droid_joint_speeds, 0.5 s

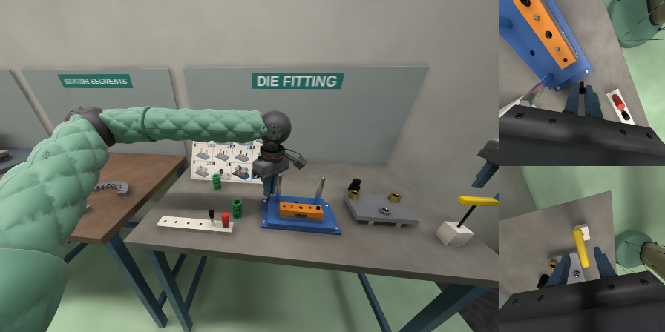R joints 110 83 -91 113 -81 106 -62, 603 -563 202, 0 0 -100, -100 -5 0, 44. L joints 103 34 -90 123 103 -90 137, 585 17 140, 0 1 -100, -75 66 1, 12. Torso joints 538. Base. Camera 150 10 473, 86 14 -49, 16 -99 0

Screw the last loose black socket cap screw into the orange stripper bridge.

[0.00, 0.00, 0.00, 0.01, 0.00, 0.00, 0.01, 0.60, 0.01, -0.18, -0.07, -0.13, -0.01, 0.08, 0.69, 1.00, 0.001, 0.000, 0.000, 0.000]
